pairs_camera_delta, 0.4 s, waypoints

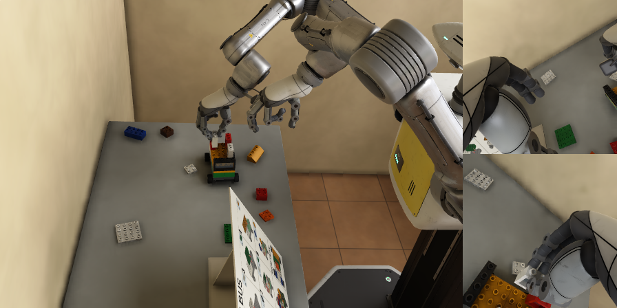R -51 -60 1462, -3 75 66, -99 6 -11, 10, tips 16 35 134, 25 62 135, 8 62 135, -11 46 60. L 103 -75 1232, -5 74 67, 98 -9 17, 75, tips 11 -5 133, 26 -97 135, 7 -96 135, -11 -43 71. Base. Camera 1076, 6 -75 -66

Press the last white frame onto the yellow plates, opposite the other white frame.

R: position x=+1 y=+3 z=+2 rotation rx=+0.1 ry=+0.3 rz=-0.3 grip=-10 thumb thumb_x=+2 thumb_y=+22 thumb_z=-8 index index_x=-2 index_y=-12 index_z=-5 middle middle_x=-1 middle_y=-11 middle_z=-5 ring ring_x=+0 ring_y=-1 ring_z=+1 | L: position x=+0 y=+0 z=+0 grip=+1 thumb thumb_x=+0 thumb_y=-1 thumb_z=+0 index index_x=+0 index_y=+0 index_z=+0 middle middle_x=+0 middle_y=+0 middle_z=+0 ring ring_x=+0 ring_y=+0 ring_z=+0 | base forward=+0 left=+0 turn_left=+0.0
